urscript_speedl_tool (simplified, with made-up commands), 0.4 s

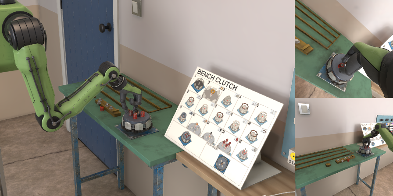R -66 752 1625, 2 100 -1, 81 -1 58, 11, tips 15 28 124, 15 66 126, 7 42 73, -10 40 66. Base. Camera 844, 0 40 92, 100 -1 0

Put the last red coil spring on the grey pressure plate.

speedl(in_tool([0.012, -0.018, -0.064, 0.00, 0.03, 0.00]), a=5)
rq_move(225)
set_thumb([0.000, 0.000, 0.000])
set_index([0.000, 0.000, 0.000])
set_middle([0.000, 0.000, 0.000])
set_ring([0.000, 0.000, 0.000])
set_base([0.000, 0.000, 0.000])
